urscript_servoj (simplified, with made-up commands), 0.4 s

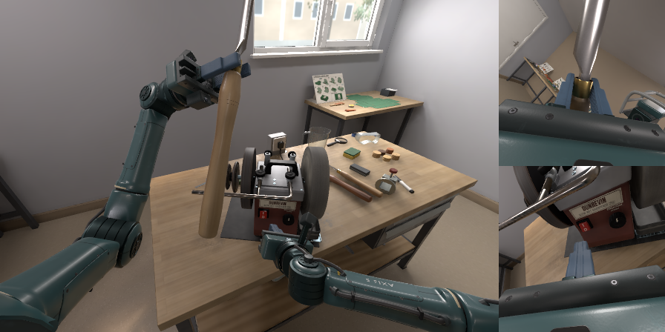R joints 60 19 -94 105 -5 -62 100, 502 69 189, 81 41 -42, 32 -91 -27, 0. L joints 52 23 -3 86 130 -75 -10, 494 155 591, -5 -93 37, -82 26 52, 26. Torso joints 489. Base. Head 16 32. Camera 116 25 638, 81 24 -54, 28 -96 0
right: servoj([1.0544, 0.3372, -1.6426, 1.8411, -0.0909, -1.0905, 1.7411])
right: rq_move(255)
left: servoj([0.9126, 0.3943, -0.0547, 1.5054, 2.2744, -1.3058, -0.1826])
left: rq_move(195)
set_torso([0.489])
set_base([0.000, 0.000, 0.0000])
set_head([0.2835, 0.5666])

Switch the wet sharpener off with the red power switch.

right: servoj([1.1027, 0.1368, -1.7340, 1.5223, -0.0958, -1.0425, 1.5954])
right: rq_move(254)
left: servoj([0.8215, 0.4856, 0.0835, 1.6865, 2.2476, -1.2763, -0.2542])
left: rq_move(255)
set_base([0.000, 0.000, 0.0001])
